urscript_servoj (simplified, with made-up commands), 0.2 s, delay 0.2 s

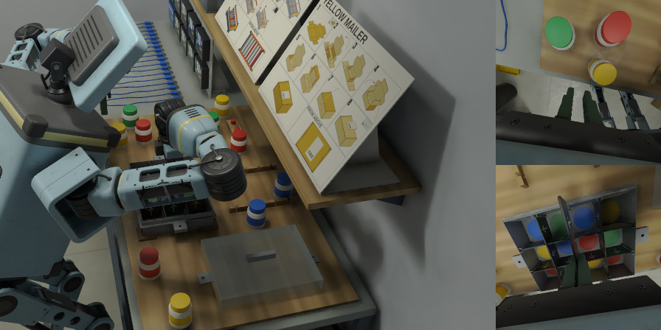R joints 138 42 -97 131 -75 86 -72, 365 -146 129, 0 0 -100, -35 -94 0, 2. L joints 119 63 -74 138 102 -101 -124, 348 251 131, 0 0 -100, -35 -94 0, 18. Torso joints 386. Base. Camera -316 -1271 1208, 51 59 -62, 79 -60 8
right: servoj([2.4087, 0.7274, -1.6853, 2.2781, -1.3029, 1.4974, -1.2633])
right: rq_move(250)
left: servoj([2.0735, 1.0968, -1.2926, 2.4005, 1.7793, -1.7591, -2.1719])
left: rq_move(213)
set_torso([0.386])
set_base([0.000, 0.000, 0.0000])

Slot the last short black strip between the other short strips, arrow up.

right: servoj([2.4002, 0.7297, -1.6886, 2.2817, -1.3136, 1.4902, -1.2615])
right: rq_move(255)
set_base([0.000, 0.000, -0.0001])
